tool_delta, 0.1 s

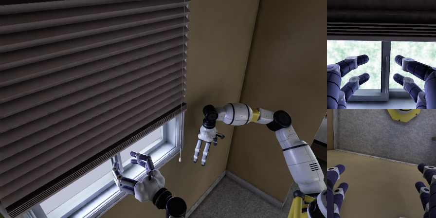R 286 1072 1099, 0 100 0, -53 0 -85, 202, tips 29 -117 235, 29 116 235, -29 116 235, -29 -116 235. L -208 776 716, -71 -8 70, 70 0 71, 72, tips 29 49 235, 29 -49 234, -29 -48 234, -29 49 234. Camera 2170, -1 54 84, 100 2 0

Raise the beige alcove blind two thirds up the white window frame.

R501500500500500500500 L516500529500505500500t500500499i500500500m500500500r500500500
